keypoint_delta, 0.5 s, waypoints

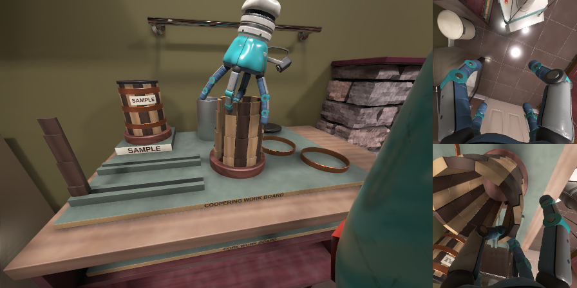R 34 67 330, -24 97 9, -46 -4 -89, 2, tips 0 -8 121, 76 0 121, 0 8 122, -76 0 122. L -420 -26 -187, 0 100 1, 96 0 -28, 102, tips 0 58 123, 58 0 123, 0 -58 123, -58 0 123. Base. Head -46 26. Camera 255, 0 43 90, 100 0 0

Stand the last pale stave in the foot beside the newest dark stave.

R498479501507502507496501486t500493500i504500498m500507500r495500497 L500499501504501498496501501t500500500i500500501m500500501r500500501 B500500500
